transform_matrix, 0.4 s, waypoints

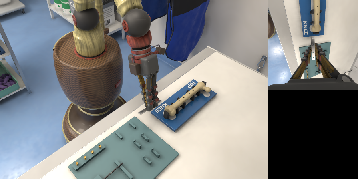R 542 -322 104, 30 -20 -93, 90 -28 35, 13. Base. Camera 757 -825 730, -34 61 -72, 88 48 0
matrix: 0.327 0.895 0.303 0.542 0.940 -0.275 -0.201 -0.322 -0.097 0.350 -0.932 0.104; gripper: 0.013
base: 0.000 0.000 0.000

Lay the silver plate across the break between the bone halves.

matrix: 0.307 0.933 0.187 0.602 0.951 -0.298 -0.078 -0.206 -0.017 0.202 -0.979 0.106; gripper: 0.000
